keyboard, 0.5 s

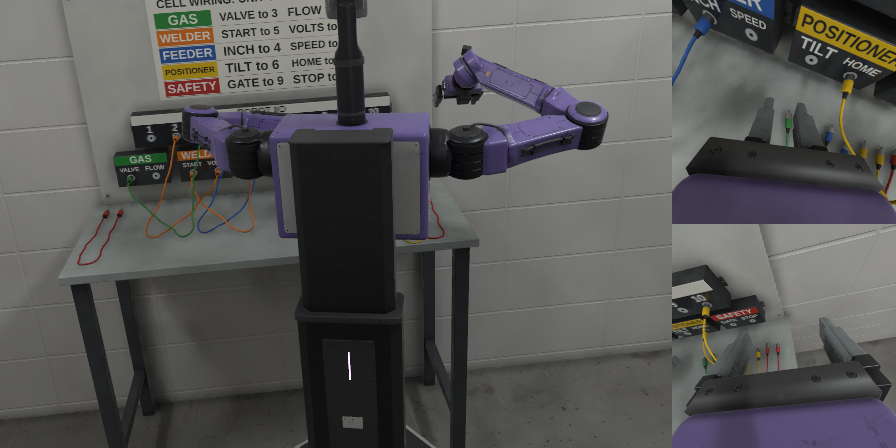R 306 520 1978, -7 59 81, 100 0 8, 94. L -103 700 1992, -23 71 67, 95 1 32, 30. Base. Camera 1628, -2 41 91, 100 6 0

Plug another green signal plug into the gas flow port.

L> d18 f53
